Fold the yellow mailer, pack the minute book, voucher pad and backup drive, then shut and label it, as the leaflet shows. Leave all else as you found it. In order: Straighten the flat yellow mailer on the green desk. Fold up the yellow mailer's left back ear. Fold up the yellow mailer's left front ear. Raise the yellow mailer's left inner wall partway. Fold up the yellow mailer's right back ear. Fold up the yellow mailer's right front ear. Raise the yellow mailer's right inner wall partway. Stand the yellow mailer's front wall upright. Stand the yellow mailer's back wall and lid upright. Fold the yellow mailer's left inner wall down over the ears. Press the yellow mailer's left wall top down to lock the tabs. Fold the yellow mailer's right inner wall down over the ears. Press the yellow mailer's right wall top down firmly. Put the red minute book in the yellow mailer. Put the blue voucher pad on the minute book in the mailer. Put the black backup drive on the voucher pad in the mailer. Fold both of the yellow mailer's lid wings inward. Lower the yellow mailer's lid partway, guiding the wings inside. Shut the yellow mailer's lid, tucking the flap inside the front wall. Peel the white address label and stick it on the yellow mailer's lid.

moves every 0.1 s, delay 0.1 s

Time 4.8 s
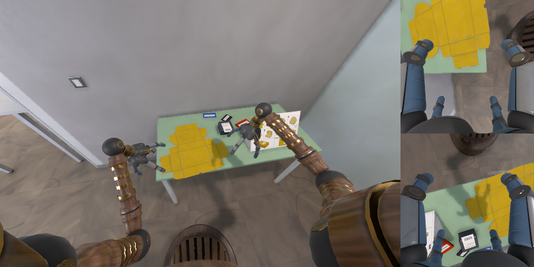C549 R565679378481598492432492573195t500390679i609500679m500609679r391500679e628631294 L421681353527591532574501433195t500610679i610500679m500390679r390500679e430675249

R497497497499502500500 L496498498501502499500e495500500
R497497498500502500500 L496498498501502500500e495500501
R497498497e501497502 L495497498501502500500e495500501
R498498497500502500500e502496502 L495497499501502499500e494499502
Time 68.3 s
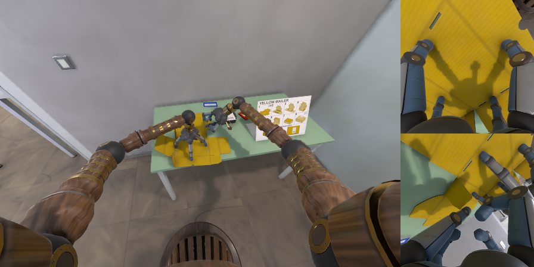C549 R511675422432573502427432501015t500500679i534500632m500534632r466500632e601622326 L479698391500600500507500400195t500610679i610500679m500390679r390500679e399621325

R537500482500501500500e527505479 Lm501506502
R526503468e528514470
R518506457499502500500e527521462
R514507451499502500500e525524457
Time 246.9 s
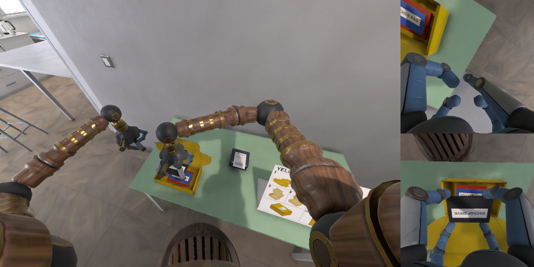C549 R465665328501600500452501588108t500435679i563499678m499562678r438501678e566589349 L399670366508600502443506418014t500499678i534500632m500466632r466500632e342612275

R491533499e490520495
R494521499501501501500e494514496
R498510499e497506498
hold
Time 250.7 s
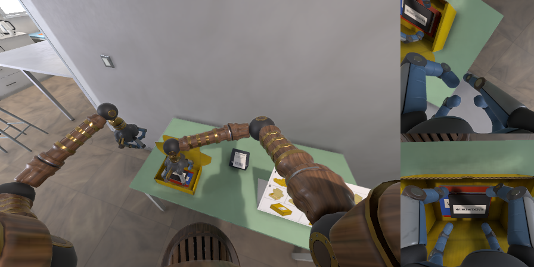C549 R463696338500600500455500589122t500429679i570500678m500571678r429500678e564605345 L400669369519598500448510415014t500499678i534500632m500466632r466500632e343613275

R499455485500500501500e501481506 L503494517498493483500
R503454479500500502500e506483505 L503494516498493483500
R509454475499500503500e512484504 L503494516499493483500
R515455475499500504500e520486502 L503494517499493483500
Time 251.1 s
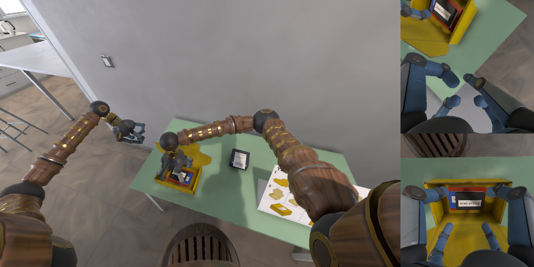C549 R463677331498600501455498589122t500429679i570500678m500571678r429500678e566596347 L402666377543590499460518410014t500499678i534500632m500466632r466500632e347618277

R519455477499501505500e526486500 L503495517498493484500
R521455481499501506500e529486498 L503496515498493484500
R522454487498500506500e531485497 L503495514498494485500
R521454498498500505500e532485496 L502496510499496489500
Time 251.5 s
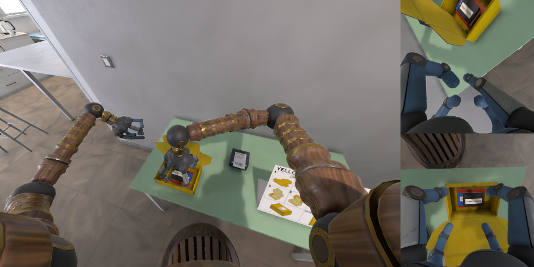C549 R471657322489599500456495590122t500429679i570500678m500571678r429500678e577590348 L403664385564577502475523406014t500499678i534500632m500466632r466500632e351622279

R521455509499501505500e533484494 L502497507500497493500
R521455517499501506500e536484491
R521456522499500506500e537485490
R523461526499500506500e540490487
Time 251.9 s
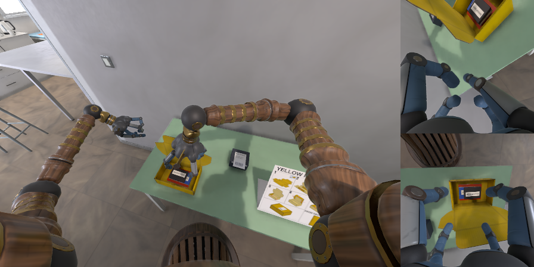C549 R479638327481598499457492590122t500429679i570500678m500571678r429500678e592583345 L403663387571571503480524405014t500499678i534500632m500466632r466500632e353624281

R526470530499501507500e542498482
R530483535499501509500e545509475
R533496538499501510500
R536506540499501510500
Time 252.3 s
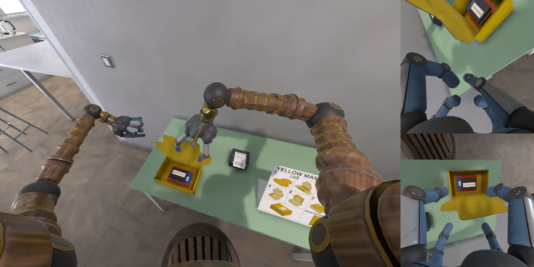C549 R490627341469595498459489590122t500429679i570500678m500571678r429500678e611581337 L403663387571571504480525405014t500499678i534500632m500466632r466500632e353624281

R536511540499501510500
R535516539499501510500
R533519538500502510500e524531467
R532524536500502509500e517528471
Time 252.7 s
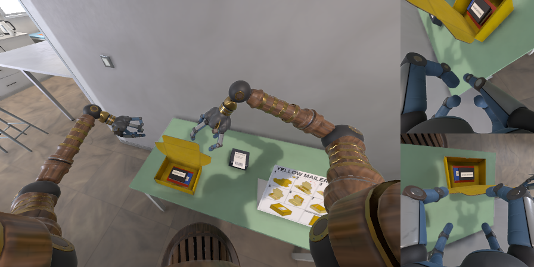C549 R504632358455589496462484591122t500429679i570500678m500571678r429500678e627595321 L403663387571571504480525405014t500499678i534500632m500466632r466500632e352624281

R531527534500501509500e511528474
R529530534500501509500e506529477
R529532534500502508500
R529532533500502508500
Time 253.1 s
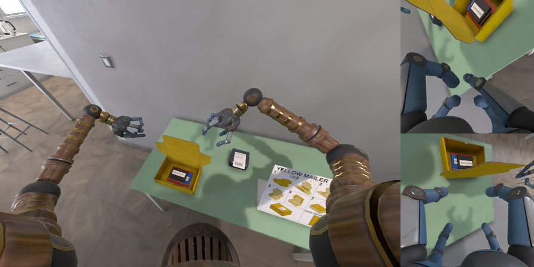C549 R517645374442582496465480592122t500429679i570500678m500571678r429500678e633608309 L403663387571571504480525405014t500499678i534500632m500466632r466500632e352624281

R529531532500501508500
R528530531500501507500
R525528528500501506500
R519521521500501505500e493508501
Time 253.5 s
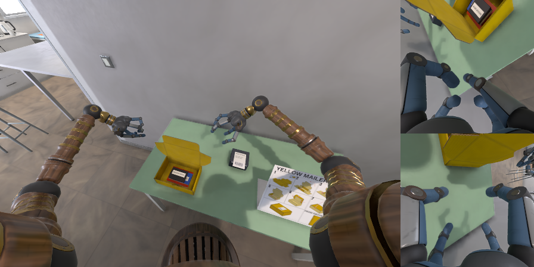C549 R529658388433574496469477592122t500429679i570500678m500571678r429500678e631619303 L403663387571571504480524405014t500499678i534500632m500466632r466500632e352624281

R512513514500501503500
R506505506500501501500
hold
hold
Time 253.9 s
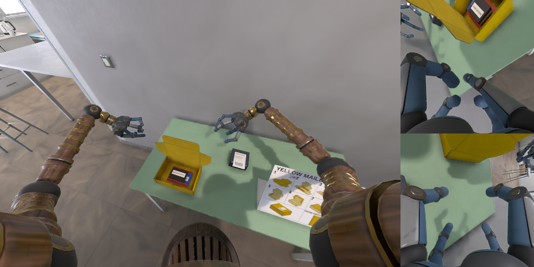C549 R533663394429570496471476593122t500429679i570500678m500571678r429500678e629622302 L403663387571571504480524405014t500499678i534500632m500466632r466500632e352624280

R500499499
hold
B496504497
B489510492
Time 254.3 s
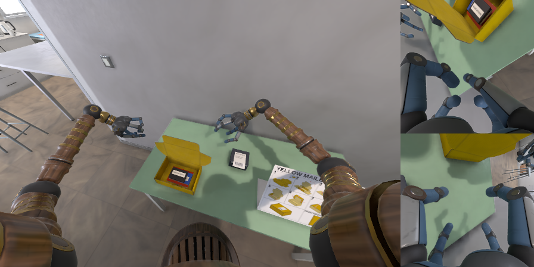C549 R533663394430571496471476593122t500429679i570500678m500571678r429500678e629622303 L403663387571571503480524405014t500499678i534500632m500466632r466500632e352624280

B482518486
B475524481
B468531476
B462536471
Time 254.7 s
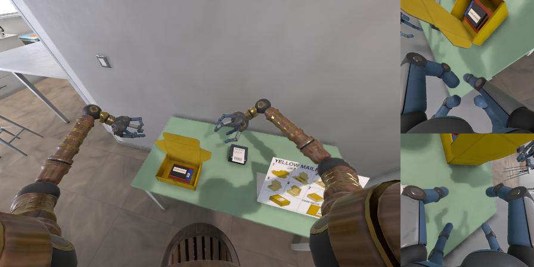C549 R533663393429571496471476593122t500429679i570500678m500571678r429500678e629621304 L403663386570571503480524405014t500499678i534500632m500466632r466500632e353624280

B458541467
B456544465
B454546464
B453547463
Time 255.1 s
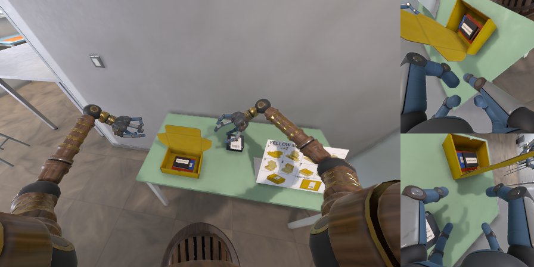C549 R533663394429571496471476593122t500429679i570500678m500571678r429500678e630621307 L403663387570571503480524405014t500499678i534500632m500466632r466500632e353624281

B453547463
B454546463
B456544465
B460540469
